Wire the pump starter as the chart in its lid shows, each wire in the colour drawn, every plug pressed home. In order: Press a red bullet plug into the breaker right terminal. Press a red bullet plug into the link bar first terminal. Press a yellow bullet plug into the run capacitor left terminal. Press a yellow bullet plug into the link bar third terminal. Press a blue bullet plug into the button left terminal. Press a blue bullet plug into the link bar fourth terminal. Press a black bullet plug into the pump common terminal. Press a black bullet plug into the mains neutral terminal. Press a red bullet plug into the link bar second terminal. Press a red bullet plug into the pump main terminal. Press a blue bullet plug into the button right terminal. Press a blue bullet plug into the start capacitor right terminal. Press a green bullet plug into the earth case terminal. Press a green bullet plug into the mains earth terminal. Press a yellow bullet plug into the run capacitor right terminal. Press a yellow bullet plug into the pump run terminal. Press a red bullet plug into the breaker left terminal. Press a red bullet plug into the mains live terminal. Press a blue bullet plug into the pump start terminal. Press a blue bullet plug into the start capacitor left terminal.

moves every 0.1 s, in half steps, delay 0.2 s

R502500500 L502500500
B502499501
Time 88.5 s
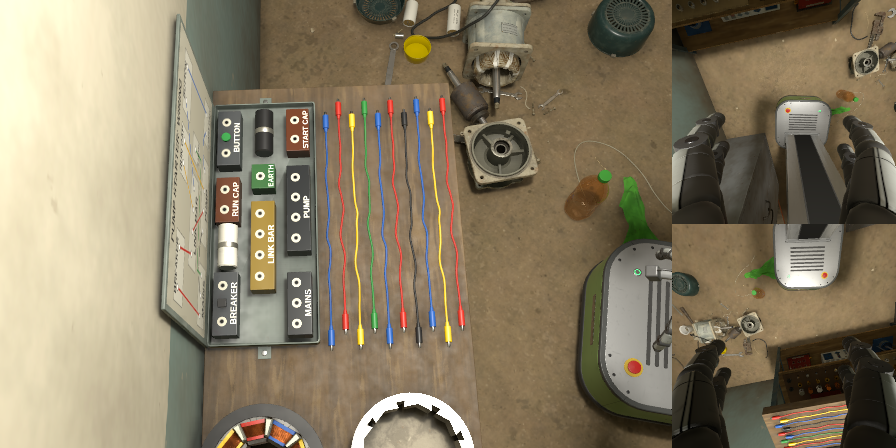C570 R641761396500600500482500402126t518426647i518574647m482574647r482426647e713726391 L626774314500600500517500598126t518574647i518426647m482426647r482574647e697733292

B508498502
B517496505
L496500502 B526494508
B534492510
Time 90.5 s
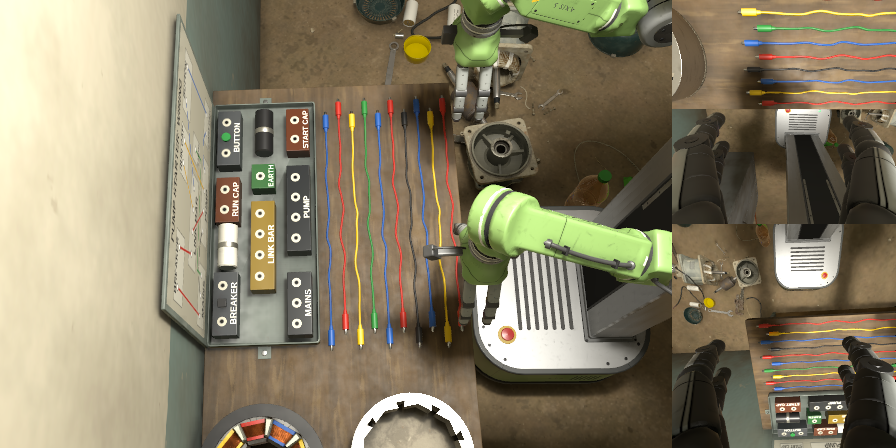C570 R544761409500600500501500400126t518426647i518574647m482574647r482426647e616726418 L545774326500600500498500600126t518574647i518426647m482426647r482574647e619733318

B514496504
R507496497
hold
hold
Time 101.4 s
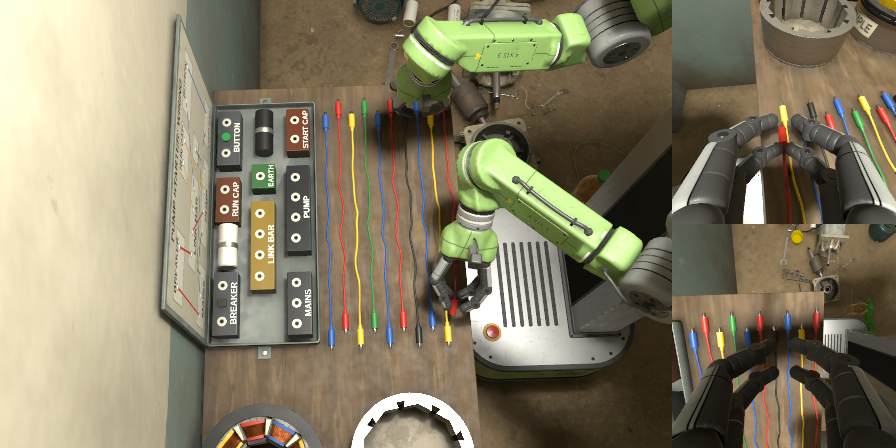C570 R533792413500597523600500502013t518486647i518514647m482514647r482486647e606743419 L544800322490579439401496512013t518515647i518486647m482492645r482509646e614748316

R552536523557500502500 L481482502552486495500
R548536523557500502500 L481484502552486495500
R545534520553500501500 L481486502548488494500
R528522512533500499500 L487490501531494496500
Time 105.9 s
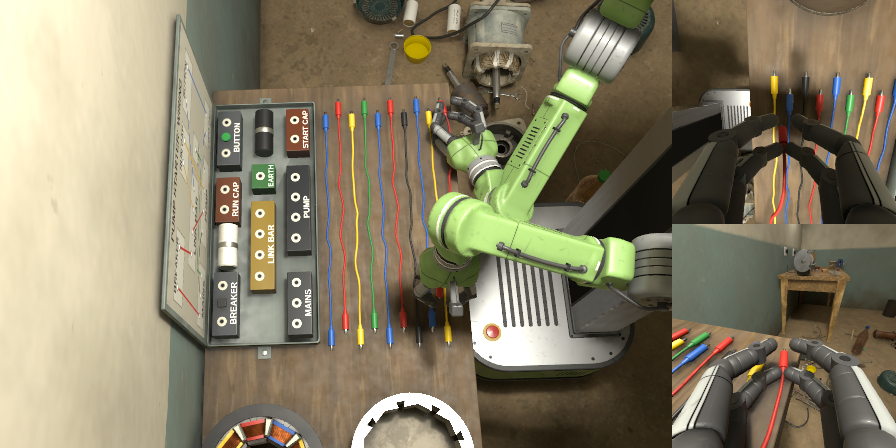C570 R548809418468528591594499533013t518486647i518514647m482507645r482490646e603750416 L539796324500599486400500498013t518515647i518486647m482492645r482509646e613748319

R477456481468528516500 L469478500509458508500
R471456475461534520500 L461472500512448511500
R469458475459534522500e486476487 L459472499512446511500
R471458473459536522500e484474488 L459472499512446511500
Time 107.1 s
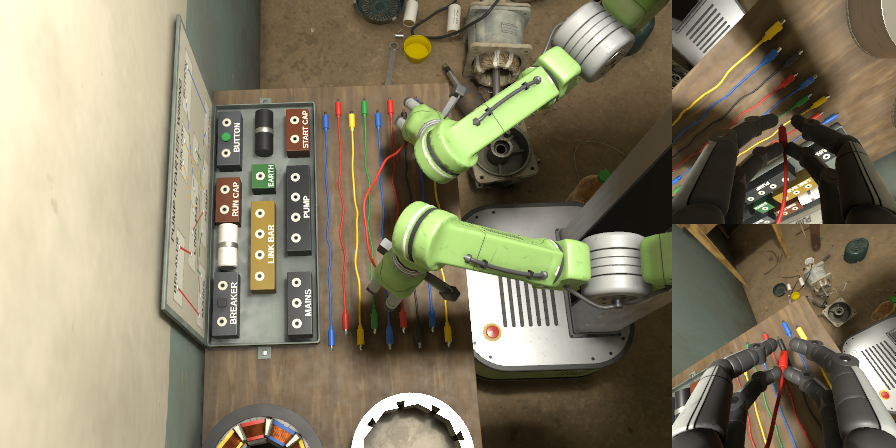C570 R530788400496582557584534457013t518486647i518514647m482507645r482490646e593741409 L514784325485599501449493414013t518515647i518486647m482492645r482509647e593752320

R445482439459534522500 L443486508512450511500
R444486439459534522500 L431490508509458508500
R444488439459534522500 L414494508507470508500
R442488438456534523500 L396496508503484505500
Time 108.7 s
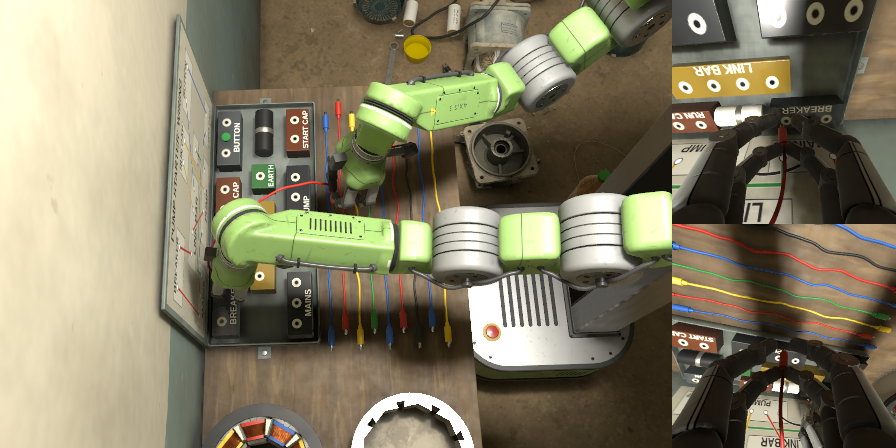C570 R498782365475597492528500404013t518486647i518514647m482506645r482490646e576751403 L447792330475597502494500400013t518515647i518486647m482492645r482509647e541733324

Re496498499 Le500510500
hold
hold
L503498497494500501500
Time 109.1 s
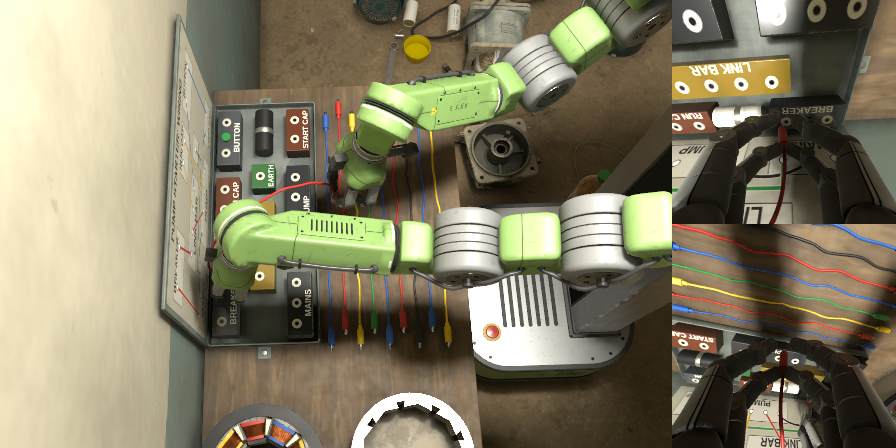C570 R498782365475597493529500404013t518486647i518514647m482506645r482490646e576751403 L448792330474597502494500400013t518515647i518486647m482492645r482509647e541735324

L504502493487500501500
R504498501 L505504497
L504504499
L502504500
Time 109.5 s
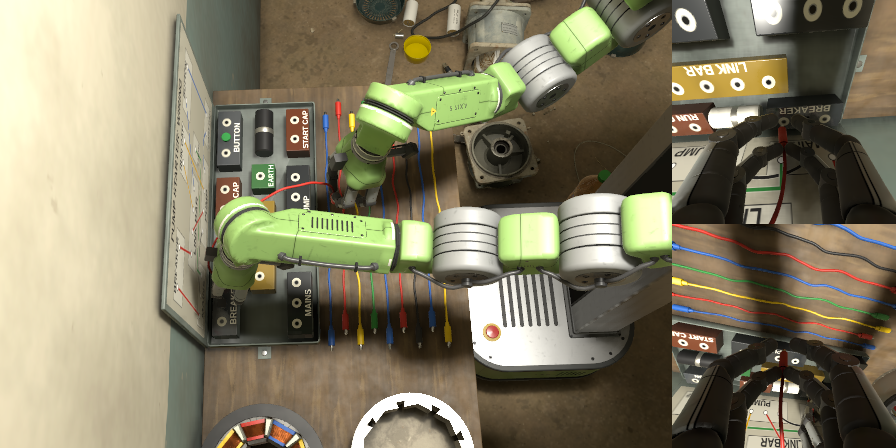C570 R498782365475597493529500404013t518486647i518514647m482506645r482490646e577751403 L448793329474596497494495400013t518515647i518486647m482492645r482509647e542735325

L502506500
L502508500
L504510501
L506512501
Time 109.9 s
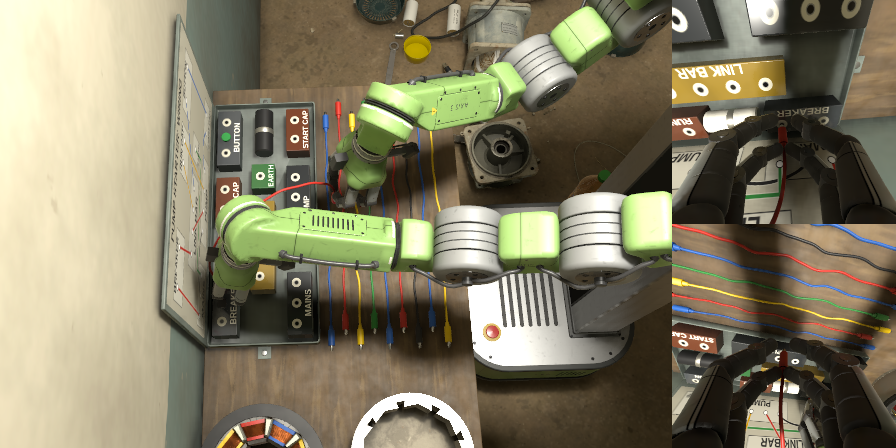C570 R498782365475597493529500404013t518486647i518514647m482506645r482490646e577751403 L448794329474596496494494400013t518515647i518486647m482492645r482509647e542735325

L508514502
Lm500507498
L506510499m500512496
R500500500 L504510499m500517494
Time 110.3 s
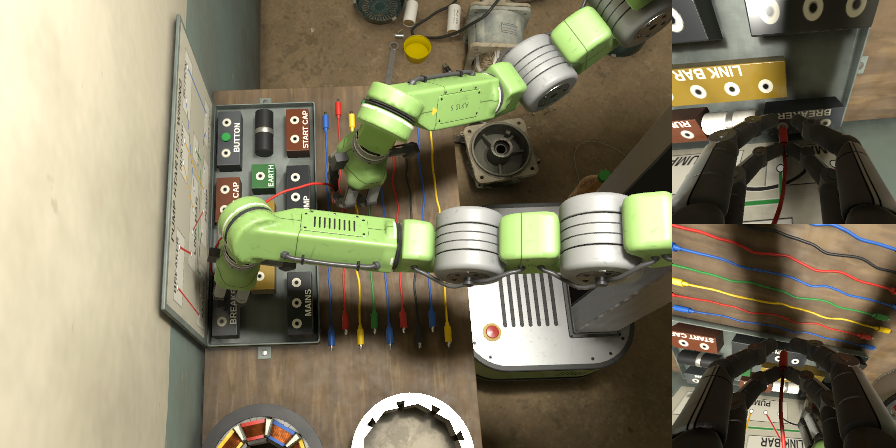C570 R498782365475597492529500404013t518486647i518514647m482506645r482490646e577751403 L448796329473596496494494400013t518515647i518486647m482492645r482509646e542736325

Lm500520491
Lm500521489
L506514499m500523487
L506522499
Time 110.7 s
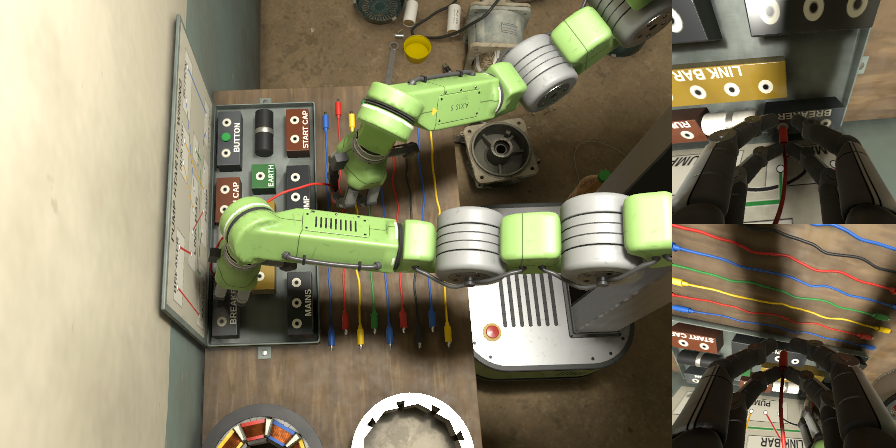C570 R498782365475597492529500404013t518486647i518514647m482506645r482490646e576751403 L448796329472596496494494400013t518515647i518486647m482493645r482509647e542736325

L508530500
L511534498
L509532498m500506497
Lm500509496
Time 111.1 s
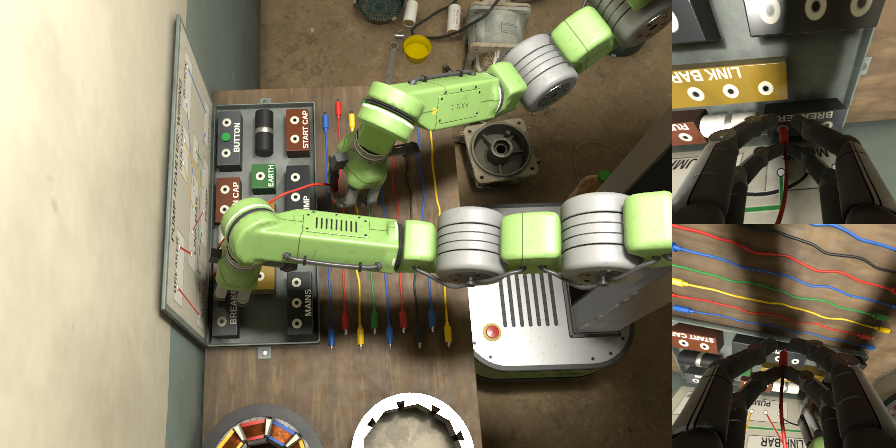C570 R498782365475597492529500404013t518486647i518514647m482506645r482490646e576751403 L448797329472596496494494400013t518515647i518486647m482493645r482510647e543737325

Lm500512495
L509528498m500517493
Lm500519493
L509524498m500492503r500505500
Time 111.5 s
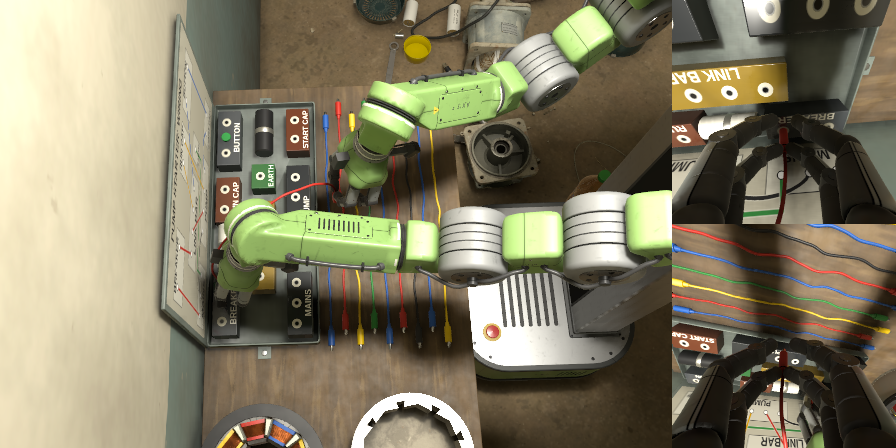C570 R498781365475597492529500404013t518486647i518514647m482506645r482490646e576751403 L448798329471596496494494400013t518515647i518486647m482492644r482510647e543737325

L507514497m500491503r500506500
L506502499501500496500m500489504r500506500
L502480500500500502500m500492503r500504500
L508458502m500499500r500501500
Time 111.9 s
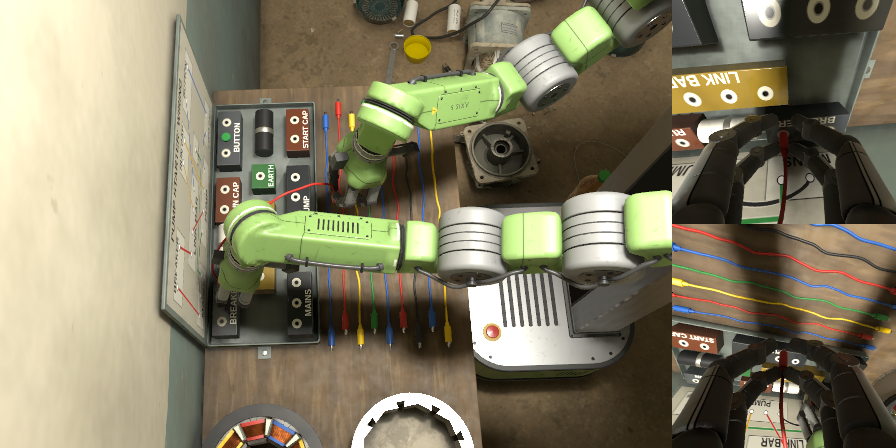C570 R498782365476597493529500404013t518486647i518514647m482506645r482490646e576751403 L448799329472596497494495400013t518515647i518486647m482484647r482515647e543738325

L524448503m500503499r500499500
L540438504502500500500r500498500
L560438505
L582446501
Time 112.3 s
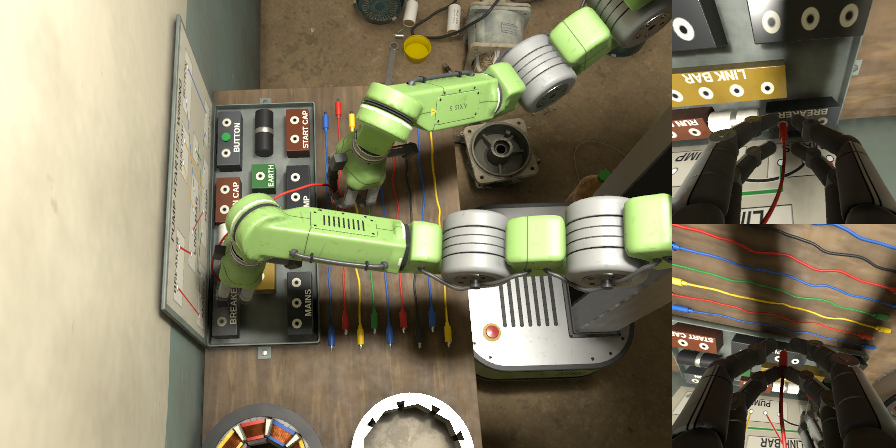C570 R498782365475597492529500404013t518486647i518514647m482506645r482490646e577751403 L454787329470596497494495400013t518515647i518486647m482485647r482515647e547740325

L601464497503500497500
L612482491
L619494487503500495500
L622498485503500495500
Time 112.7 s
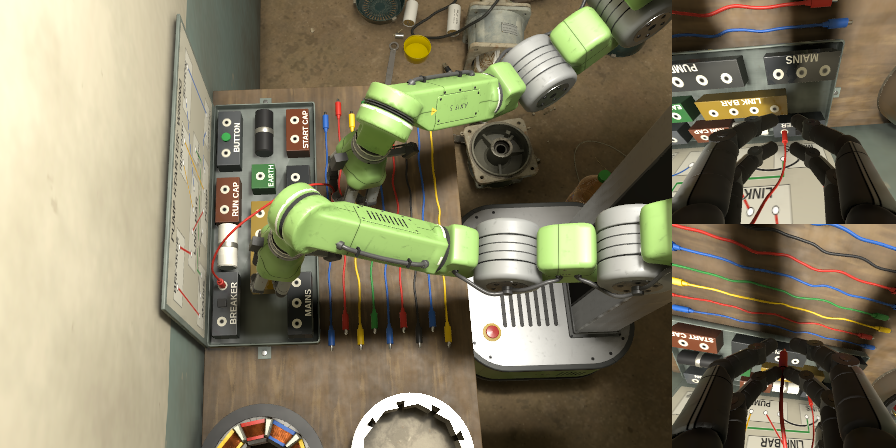C570 R498782365475597492529500404013t518486647i518514647m482506645r482490646e576751403 L471781329471596498494497400013t518515647i518486647m482485647r482515646e562748324

L617498480505500495500
R501498484 L599500466503498495500
R501498439 L569502437
R492498404 L540506410501498496500
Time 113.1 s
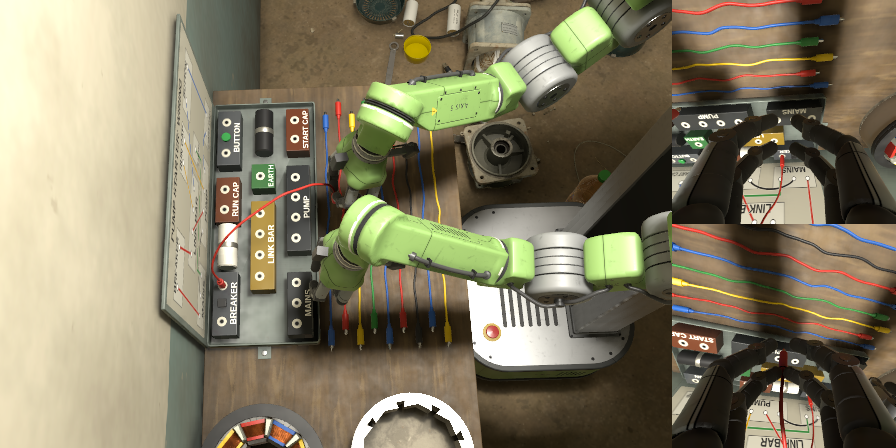C570 R498781364475597492529500404013t518486647i518514647m482506645r482490646e576751402 L495780324473596501494500400013t518515647i518486647m482485647r482515646e581754321

R470498400 L517508391
R444500416500502500500 L507506399500498498500
R416500441 L504502442
R398504460
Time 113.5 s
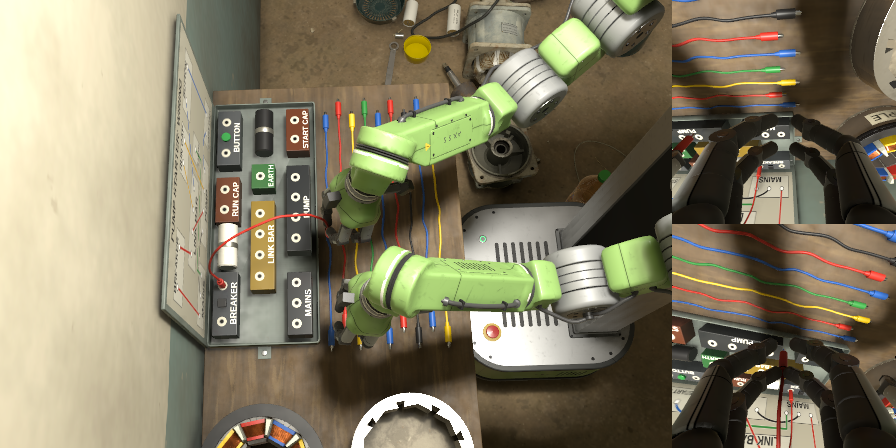C570 R490782343476597494528501404013t518486647i518514647m482506645r482490646e567746391 L500782302474597502496501400013t518515647i518486647m482485647r482515646e585754315

R394512471
R405524478
R426538482
R449544489
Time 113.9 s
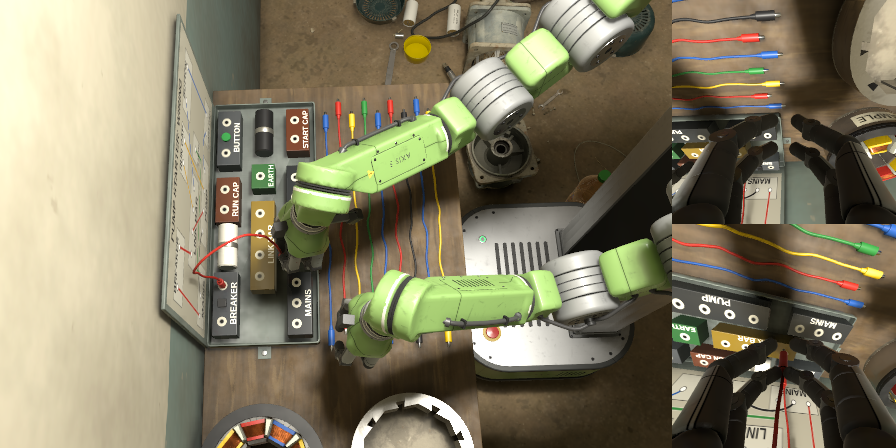C570 R471785337477597494528501404013t518486647i518514647m482506645r482490646e550734383 L500782302474597502496500400013t518515647i518486647m482485647r482515646e585754315

R474534497
R492518500
R499506504
hold
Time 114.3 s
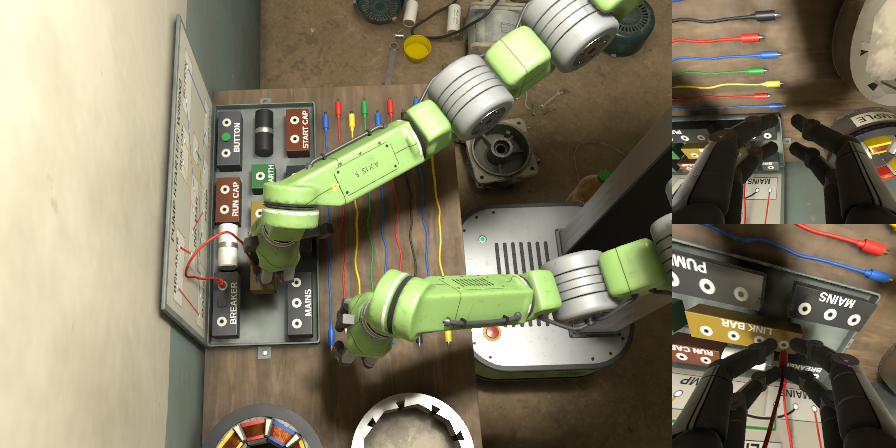C570 R464792335476597493528500404013t518486647i518514647m482506645r482490646e545729380 L500782302474597502496500400013t518515647i518486647m482485647r482515646e585754315

hold
hold
hold
hold
hold
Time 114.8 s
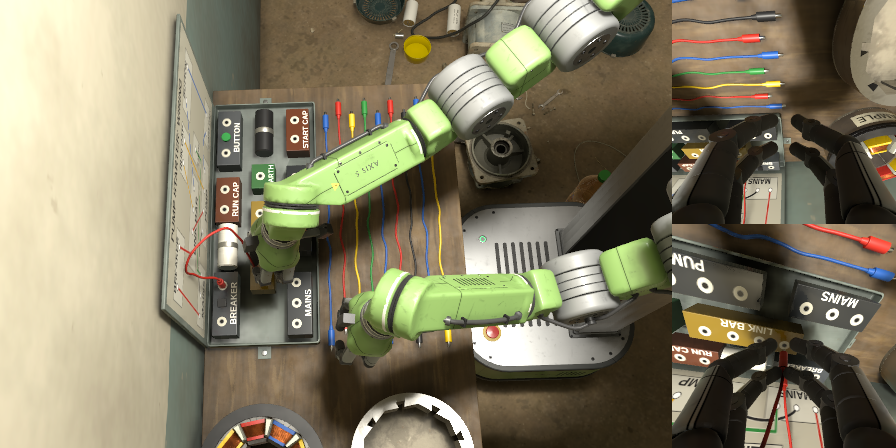C570 R464793335476597493528500404013t518486647i518514647m482506645r482490646e545729380 L500782302474597502496500400013t518515647i518486647m482485647r482515646e585754315

hold
R505500503502500500500
R506502501504500501500
R506508499 L502498502
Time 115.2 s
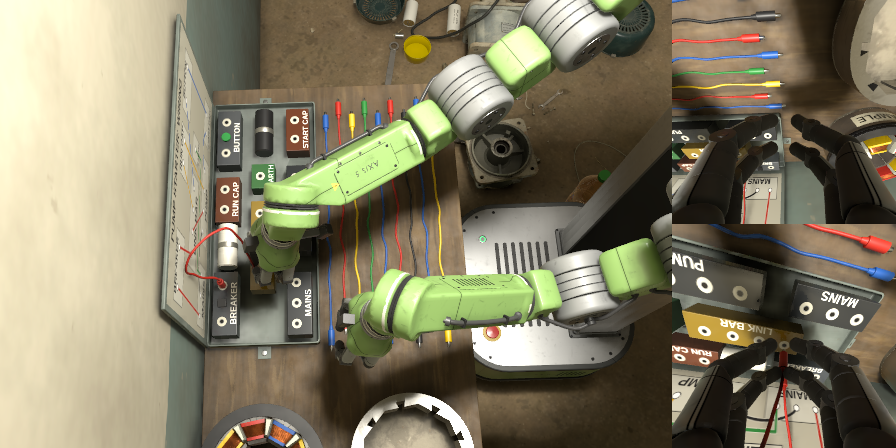C570 R464793335475597494528501404013t518486647i518514647m482506645r482490646e545729380 L500782302474597501496500400013t518515647i518486647m482485647r482515646e585754315

R504510501
R503512503
R502510502
R505512503
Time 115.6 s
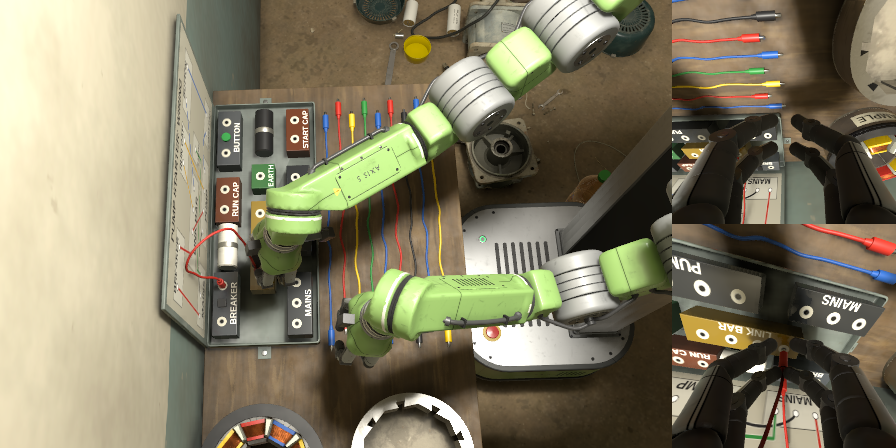C570 R464795335475597495528502404013t518486647i518514647m482506645r482490646e545729380 L500782302474597502496500400013t518515647i518486647m482485647r482515646e585754315

R507514504
R505514505 L502498502
Rm500494497
Rm500492496
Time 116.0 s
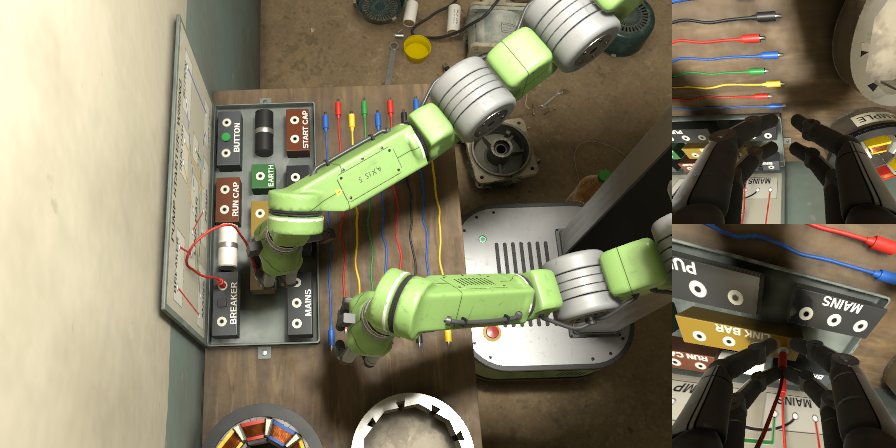C570 R464796334474596494528502404013t518486647i518514647m482506644r482489646e545730380 L500781302474597501496500400013t518515647i518486647m482485647r482515646e585754315

Rm500488494
Rm500483492
R507510504m500479489
R507518504
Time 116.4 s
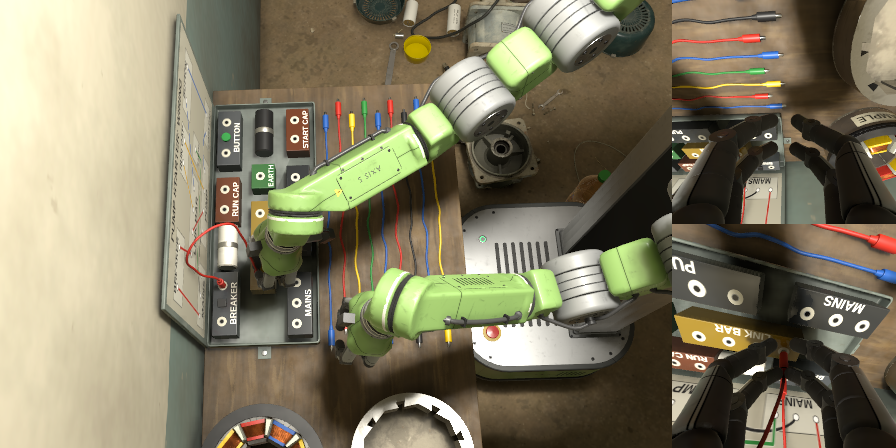C570 R464796335474596494528502404013t518486647i518514647m482508645r482491645e545730380 L500782302474597501496500400013t518515647i518486647m482485647r482515646e585754315

R507528506
R509534508
R510538508m500493498
Rm500489497
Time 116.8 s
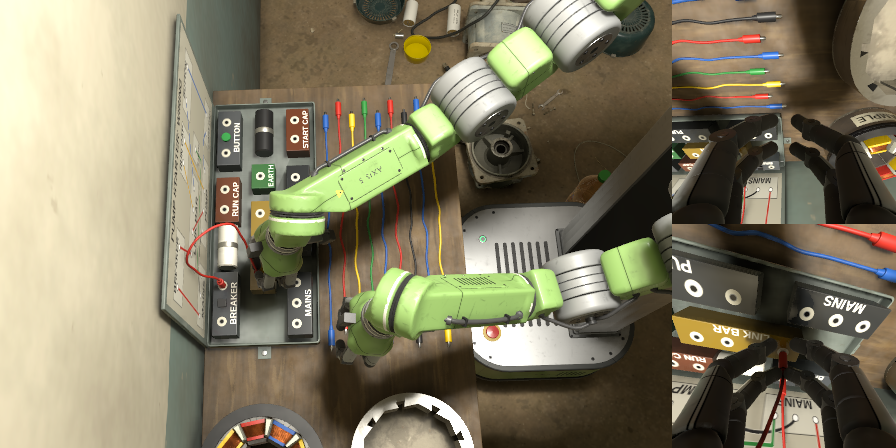C570 R464798335473596494528502404013t518486647i518514647m482507644r482490645e545730380 L501781302474597501496500400013t518515647i518486647m482485647r482515646e585754315

R509530506m500486495
Rm500482494
Rm500482493
R509526506503500495500m500509503r500495502
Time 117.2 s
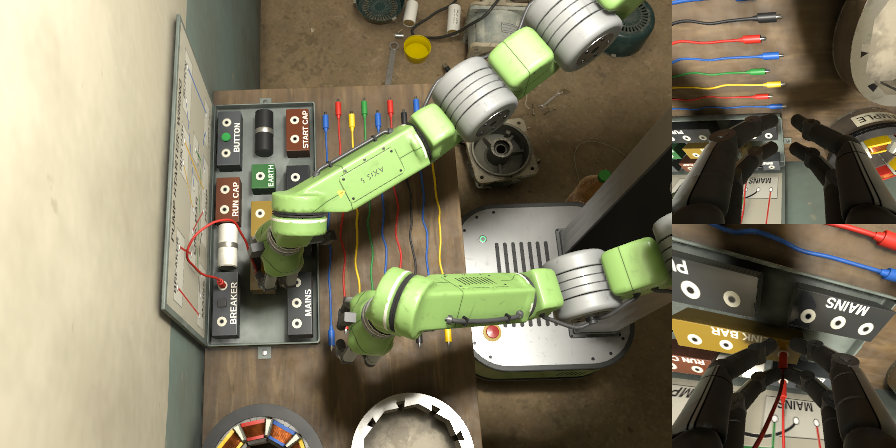C570 R464798335472596494528502404013t518486647i518514647m482506644r482490645e545731380 L501781302474597501496500400013t518515647i518486647m482485647r482515646e584754315

R507516508503500497500m500511503r500495502
R505500507500500498500m500513503r500495502
R503476503r500497502
R510452502498500502500m500501500r500500501
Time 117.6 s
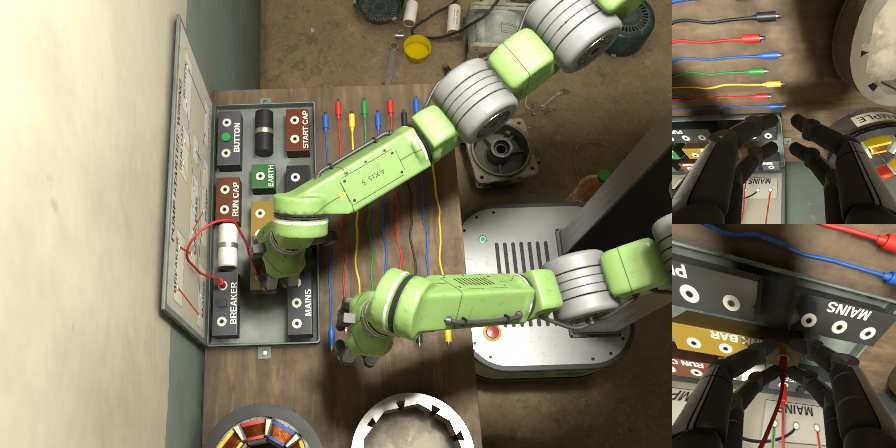C570 R464799335473596494528502404013t518486647i518514647m482516647r482484647e546732380 L500782302475597502496500400013t518515647i518486647m482485647r482515646e584754315

R529442508m500497500r500502500
R548434514m500496499r500502499 L511498504498506500500
R571436521 L525504509493524494500
R592448530500498498500 L535510516490542490500
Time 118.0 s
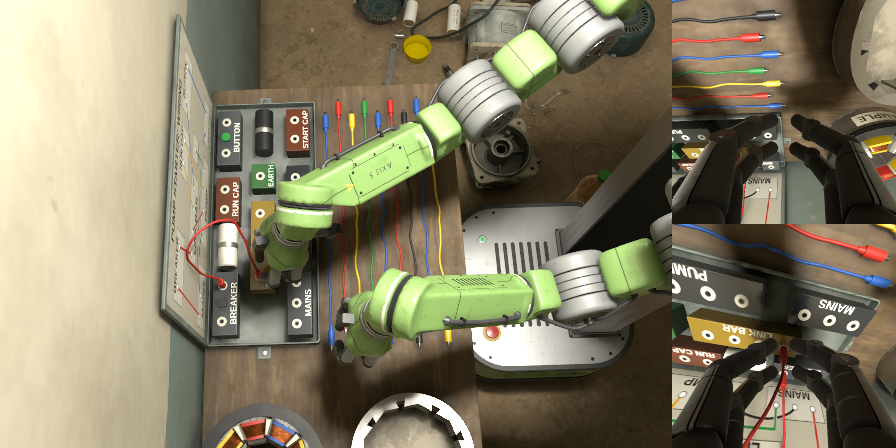C570 R471787337472596493528501404013t518486647i518514647m482515647r482485647e551736383 L501782302475597502492500400013t518515647i518486647m482485647r482515646e585754315

R611468538501498496500 L541510519488550489500
R615486547504496493500 L543510519488550489500
R606498557509488488500 L543510519488550489500
R592504567516478483500 L541510521488550487500
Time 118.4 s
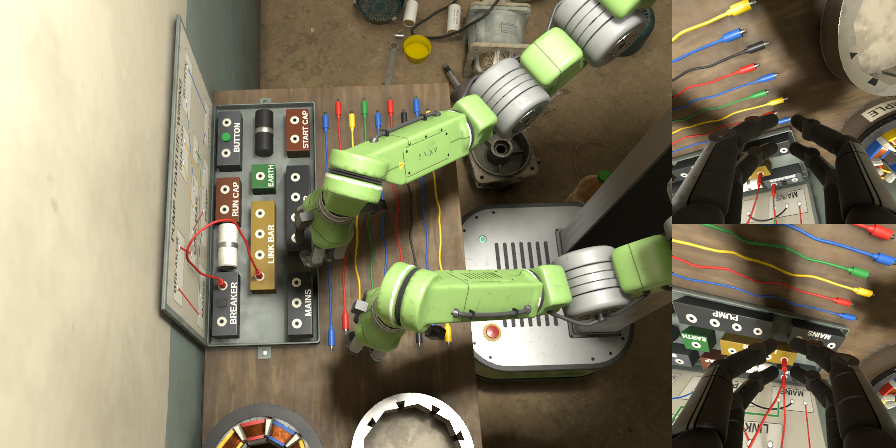C570 R490781343474596493529501404013t518486647i518514647m482514646r482486647e566746390 L509784305482598501462494408013t518515647i518486647m482485647r482515646e590753317

R574508577525468479500 L539512521488550487500
R560512584532462476500 L539512521488550487500
R553514587534458475500 L539512521488550489500
R553514587536458475500 L538510522488550489500
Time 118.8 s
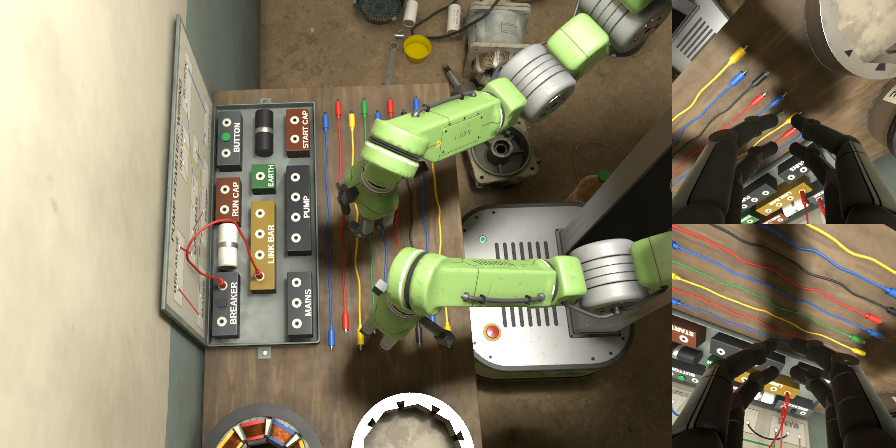C570 R508782361489599506553511416013t518486647i518514647m482514646r482486647e575746398 L518787310492600497428492432013t518515647i518486647m482485647r482515646e595750318

R553512587536456475500 L538510522488552489500
R553512587536456475500 L538510522488550487500
R553514587536456475500e534454522 L538510524488550487500e512494503
R553518585536456473500 L537510526488550489500
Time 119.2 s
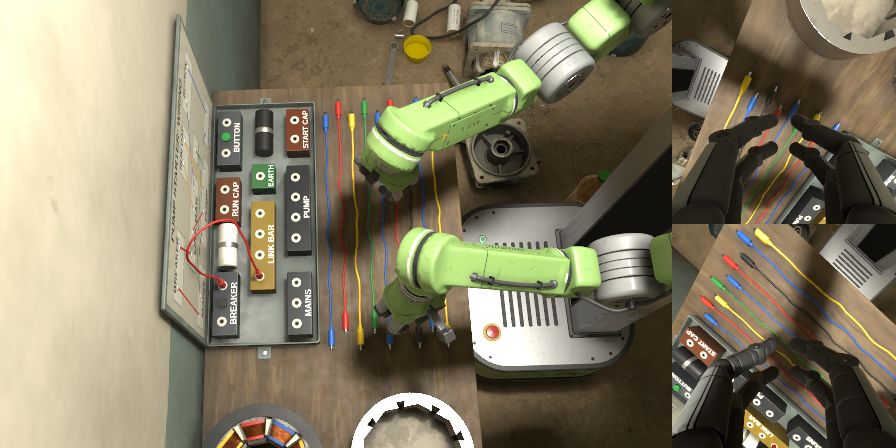C570 R518784377499597526575518437013t518486647i518514647m482514646r482486647e582739403 L525789313497600491409493459013t518515647i518486647m482485647r482515646e601748320

R552522583536456475500e536488522 L537512526488550489500e518502502
R552532583536458475500e540516523 L536514522490544490500
R552542581534458475500e542526525 L519504514495526495500
R554554581534458475500e547526528 L507500506
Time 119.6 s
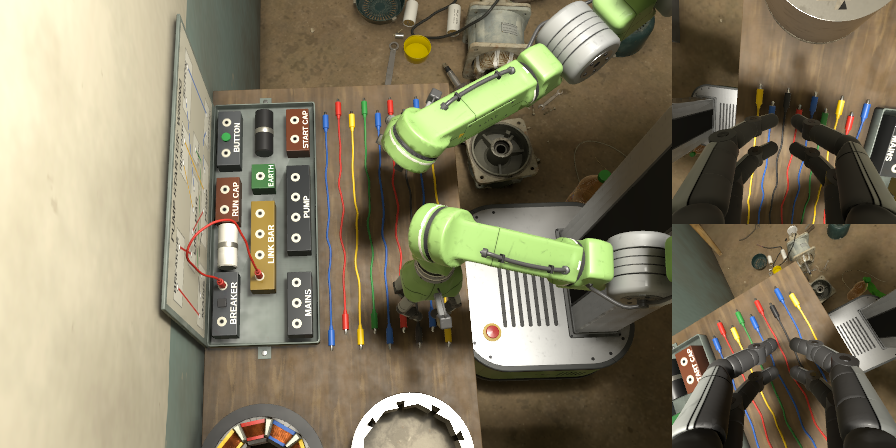C570 R530790397504586552595513471013t518486647i518514647m482514646r482486647e590736408 L533791319500598483400499496013t518515647i518486647m482485647r482515646e606748320

R554560581536456475500
R547554569531462478500
R528532541517478487500
hold
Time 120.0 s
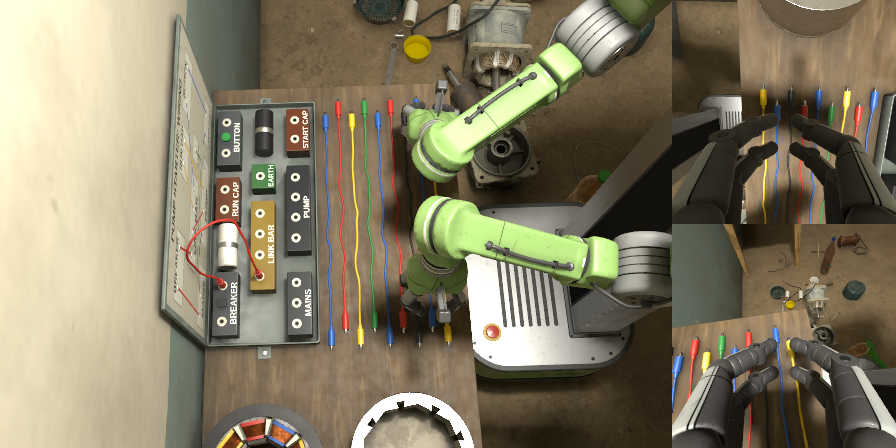C570 R539800412500573569600501499013t518486647i518514647m482514646r482486647e600741414 L533791319500598483400500497013t518515647i518486647m482485647r482515646e607748320

hold
hold
hold
hold
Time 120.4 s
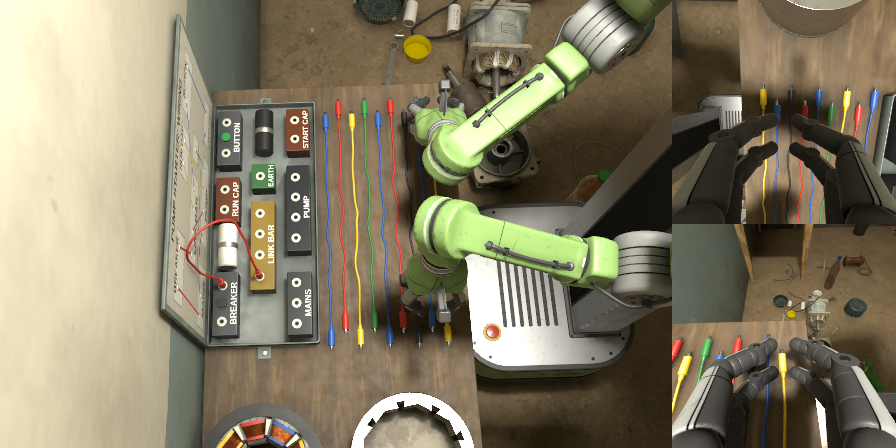C570 R540801414499571570600499502013t518486647i518514647m482514646r482486647e601742415 L533791319500598483400500497013t518515647i518486647m482485647r482515646e607748320

R502500500
R502500498
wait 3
R500518502502494502500
R498536502502492502500
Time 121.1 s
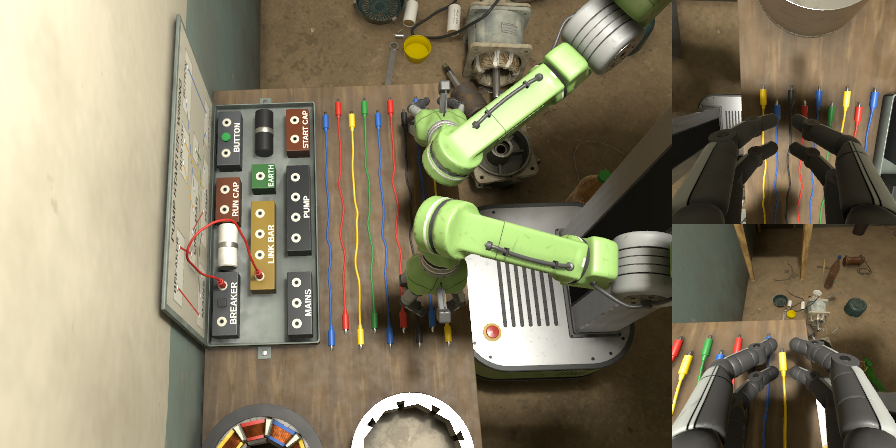C570 R540801413499571570600499502013t518486647i518514647m482514646r482486647e601742415 L533791319500598483400500497013t518515647i518486647m482485647r482515646e607748320

R500538502504494501500
R502528500504496501500
R513516499512492503500
R525506497520486504500
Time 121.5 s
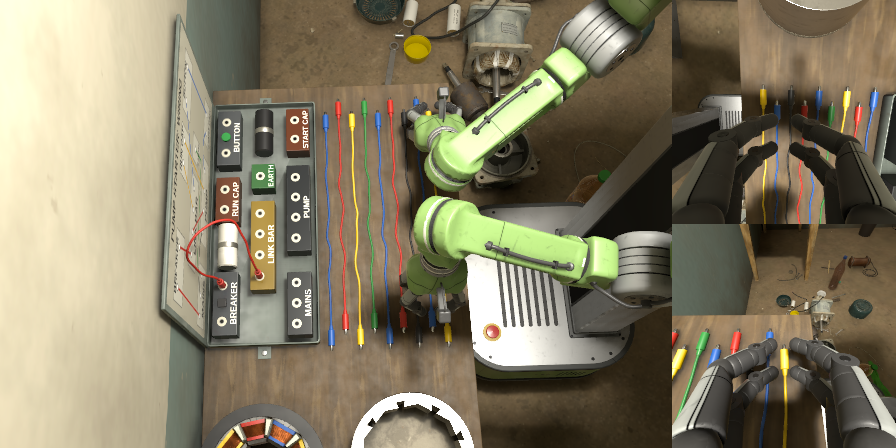C570 R539808414496569572600500506013t518486647i518514647m482514646r482486647e601746415 L533791319500598483400500497013t518515647i518486647m482485647r482515646e607748320

R530502494526482503500
R528502494530484504500
R520502494534490505500
R511504494538494506500e488502481 Le504482499
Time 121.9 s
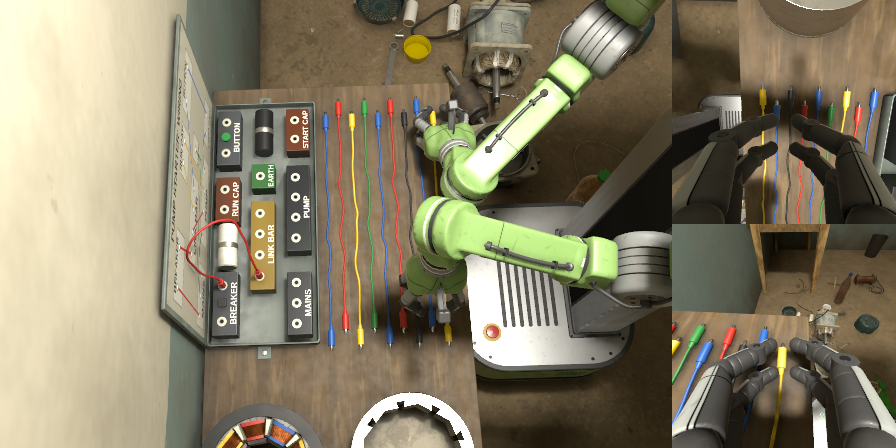C570 R544809413485555582598501517013t518486647i518514647m482514646r482485647e602746414 L533791319500598483400500497013t518515647i518486647m482485647r482515646e607748320

R504508493538496506500
R500510492536500504500
R499506494522502503500
hold
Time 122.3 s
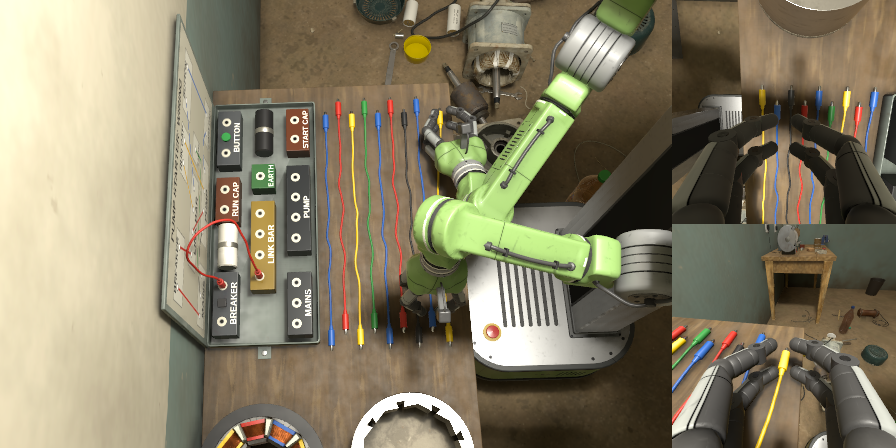C570 R545809412480533592598500521013t518486647i518514647m482515646r482486646e595748405 L533791319500598483400500497013t518515647i518486647m482485647r482515646e607746320

Rm500499500
hold
Rr500498501
hold
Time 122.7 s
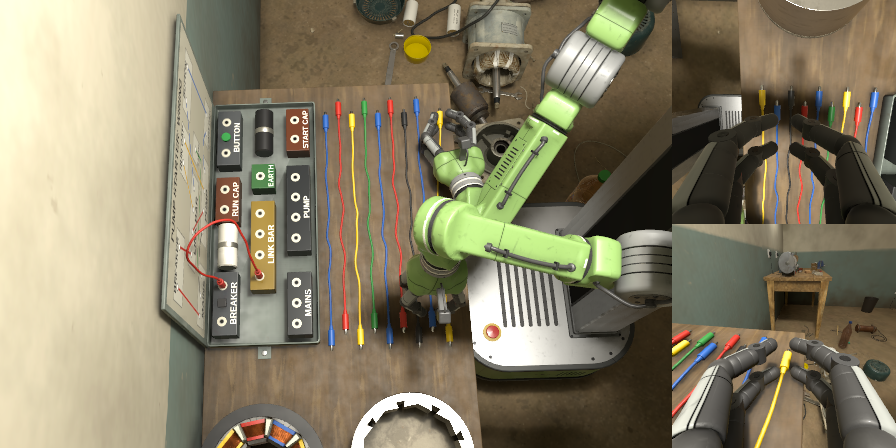C570 R545809411481527594598500520013t518486647i518514647m482515647r482487646e594748403 L533791319500598483400500497013t518515647i518486647m482485647r482515646e608746320

Rm500482494r500516495
Rm500481494r500517494
Rm500488496r500514495
Rm499491497r498510496
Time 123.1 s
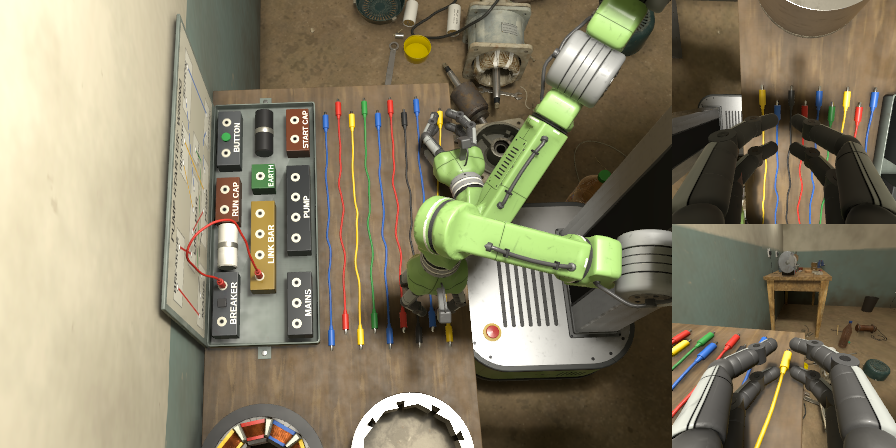C570 R545809411480527594598500520013t518486647i518514647m482509645r482491646e594748403 L533791319500598483400500497013t518515647i518486647m482485647r482515646e608746320

Rm499491497r497510496
Rm499491497r497509497
R503504505500500498500r497509497
Rr496509497
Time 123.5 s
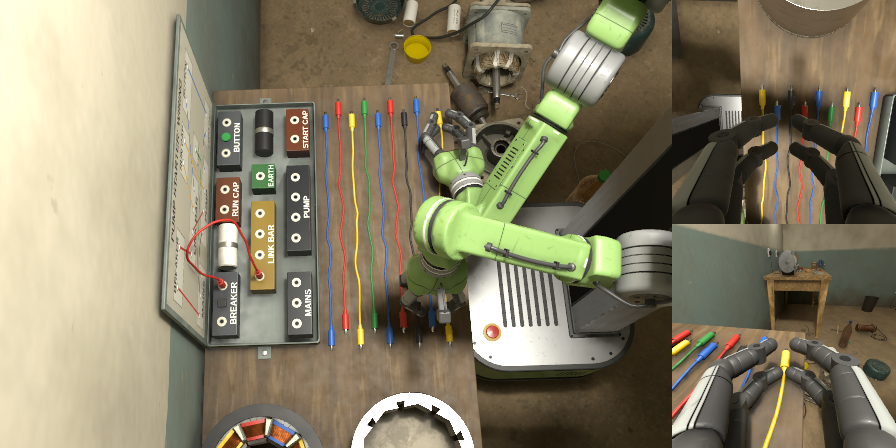C570 R545809411480527594598500520013t518486647i518514647m482508646r482491646e594748403 L533791319500598483400500497013t518515647i518486647m482485647r482515646e608746320

Rm500492497r496508497
Rr496507497
Rm500493497r495507497
Rr495506498
Rm500493498r495505498
R501494504m500494498r494505498
R501480504r494504499
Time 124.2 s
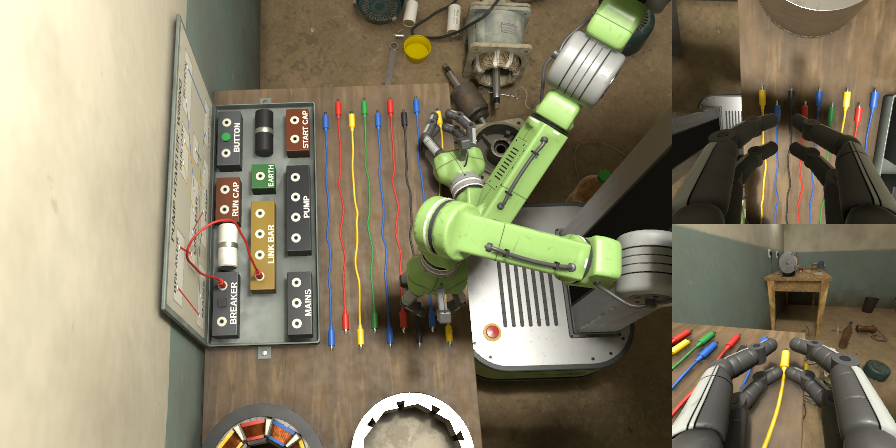C570 R545809411480527594598499521013t518486647i518514647m482508646r482491646e594748403 L533791319500598483400500497013t518515647i518486647m482485647r482515646e608746320

R497470503488502499500m500493498r494507498
R494470501468506497500r493508497
R490472500452508494500m501492497r493508497
R488474499448508495500m501493497r493508497
